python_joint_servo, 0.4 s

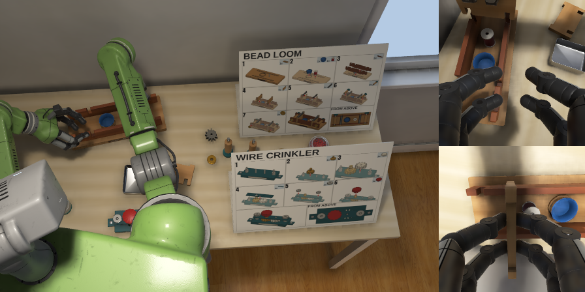R joints -16 21 41 45 51 -136 -33, 591 -53 125, 0 0 -100, -18 98 0, 3, tips 19 -10 145, 18 9 146, -18 9 146, -18 -10 145. L joints 8 -17 56 72 87 -128 64, 500 97 139, 16 -62 -77, -97 -26 1, 25, tips 18 22 146, 18 -19 146, -18 -18 146, -18 18 145. Torso joints 741. Base. Camera -103 -269 1469, 37 -2 -93, -6 -100 0
right.servo_j([-0.278, 0.369, 0.711, 0.785, 0.887, -2.370, -0.582])
right.gripper.move(0.003)
right.move_thumb(0.019, -0.010, 0.145)
right.move_index(0.018, 0.009, 0.146)
right.move_middle(-0.018, 0.009, 0.146)
right.move_ring(-0.018, -0.010, 0.145)
left.servo_j([0.147, -0.302, 0.979, 1.257, 1.510, -2.232, 1.122])
left.gripper.move(0.025)
left.move_thumb(0.018, 0.022, 0.146)
left.move_index(0.018, -0.019, 0.146)
left.move_middle(-0.018, -0.018, 0.146)
left.move_ring(-0.018, 0.018, 0.145)
torso.move(0.741)
base.move(0.000, 0.000, 0.000)

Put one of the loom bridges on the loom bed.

right.servo_j([-0.276, 0.367, 0.684, 0.795, 0.862, -2.334, -0.608])
right.gripper.move(0.000)
right.move_thumb(0.019, 0.021, 0.125)
right.move_index(0.018, -0.034, 0.114)
right.move_middle(-0.018, -0.034, 0.112)
right.move_ring(-0.018, 0.032, 0.113)
left.gripper.move(0.027)
left.move_index(0.018, -0.022, 0.146)
left.move_middle(-0.018, -0.022, 0.146)
left.move_ring(-0.018, 0.022, 0.146)
